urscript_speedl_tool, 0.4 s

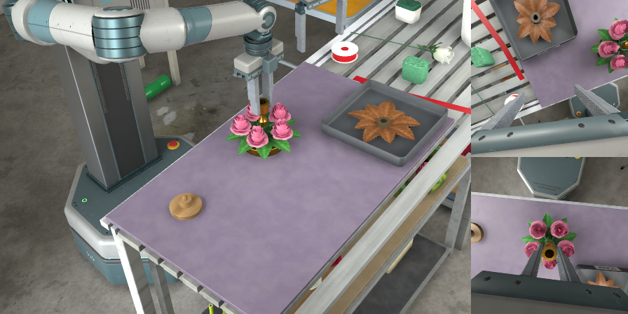R -1 950 1250, 0 100 0, 69 0 72, 35. L 173 905 1484, -1 100 0, -82 0 -57, 128. Base. Camera 1086, -5 67 74, 100 7 0

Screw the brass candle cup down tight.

speedl(in_tool([0.000, -0.001, 0.003, 0.02, -0.01, 2.09]), a=5) # right
rq_move(205) # right
speedl(in_tool([0.000, 0.000, 0.000, 0.00, 0.00, 0.00]), a=5) # left
rq_move(0) # left
set_base([0.000, 0.000, 0.000])
